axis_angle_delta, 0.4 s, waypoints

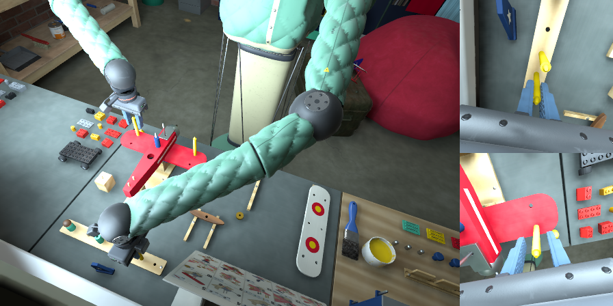R 553 -316 154, 0 0 -100, 0 -100 0, 36. L 930 -80 78, 0 0 -100, -100 0 0, 11. Base. Camera 1080 187 854, -60 -15 -78, -35 93 9

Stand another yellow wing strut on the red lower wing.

right position: -0.1 0.0 0.0
left position: -0.1 -0.1 1.5; rotation: -0.79 -0.62 -0.03 0.1; gripper: 0.0
base: 0.0 0.0 0.0
